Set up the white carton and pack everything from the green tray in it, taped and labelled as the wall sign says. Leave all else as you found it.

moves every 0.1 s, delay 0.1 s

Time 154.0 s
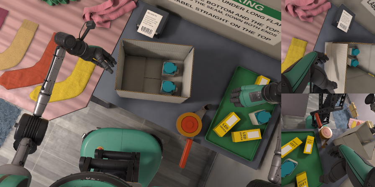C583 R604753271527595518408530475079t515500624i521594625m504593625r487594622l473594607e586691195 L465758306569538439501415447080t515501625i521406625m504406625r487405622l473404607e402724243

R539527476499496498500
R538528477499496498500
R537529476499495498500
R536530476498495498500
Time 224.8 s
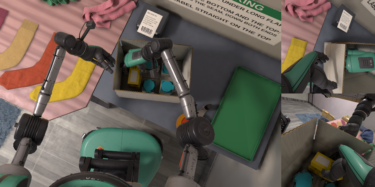C583 R488770303501597474400503507041t516518624i520573625m504573625r487572622l473571610e539711240 L465758306569538439501415448080t515501625i521406625m504406625r487405622l473404607e402724243

R500505500
hold
Rt499508499i500496499r501498500l499500500
hold
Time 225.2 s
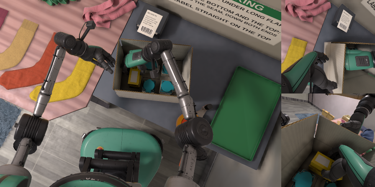C583 R488772303501597474400503507041t516517624i520573625m504572625r488571622l472571610e539712240 L465758306569538439501415447080t515501625i521406625m504406625r487405622l473404607e402724243

R500500500
hold
hold
hold
R500500500
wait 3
Rt498508499m500499500 Lt500501500i500499500m500499500r500499500
Rt499504500i500498500r500499500 Lt500506500i500494500m500494500r500494500l499495498
R500502499t501500500i500501500m500500499r500501500 Lt500511498i500489499m500488500r500492500l500492496
Rt500499500m500501500l500501500 Lt500515495i500485496m500484497r500485497l500488493e496498502
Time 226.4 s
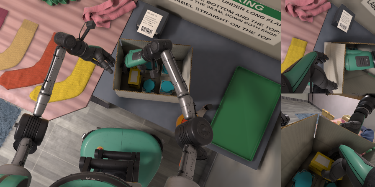C583 R488772303501597474400503507042t516516624i520573625m504573625r488572622l472571610e539712240 L465758306569538439501415447092t515506624i521399625m504400626r487400622l472401605e402724243

Rt500499500i500502500m500502500r500502500l500502500 Lt500516493i500484492m500483493r500484494l500486490
R500501500t500498500i500502500m500503501r500503500l500503500 Lt501517491i500486491m500484490r501484492l499484488
Rt500497500i500503500m500504500r500504500l500504500 Lt501518489i500483488m500482487r501485490l497484485
Rt500495500i500507500m500507500r500510500l500511500 Lt498514489i500487490m500489491r500485489
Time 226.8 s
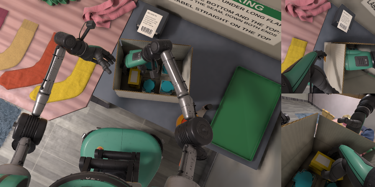C583 R488772303501597474400503507047t516514624i520576625m504576625r488575622l472574610e539712240 L465758306569538439501415447096t516527615i521381615m504379615r488381614l472384593e401723243

Rt500497500m500506500l501509500 Lt499508493i500490492m500491493
Rl501507499 Lr500493494
Rt499500500m500504500l500504499 Lt501502498l499497496
Ri501501500
